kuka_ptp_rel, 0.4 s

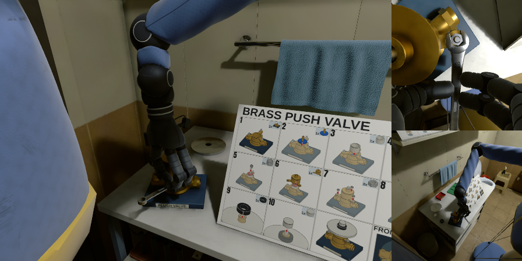R joints 87 15 -118 114 -70 -10 -57, 531 -13 886, -8 -10 -99, -42 -90 13, 6, tips 0 -15 159, 15 13 161, -15 13 161. Torso joints 873. Camera 69 -281 1276, 84 36 -42, 37 -93 -4

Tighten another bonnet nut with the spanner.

PTP_REL {A1 0.16, A2 -0.15, A3 -0.36, A4 0.51, A5 0.19, A6 -0.25, A7 -1.23}
GRIP(0.0)
